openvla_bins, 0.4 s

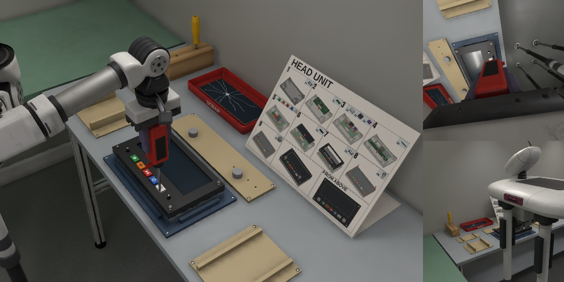R -125 4 1091, -1 75 66, -80 39 -46, 42. Base. Camera 1804, 1 -76 -65

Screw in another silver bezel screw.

144 146 111 128 129 129 74 128 128 128
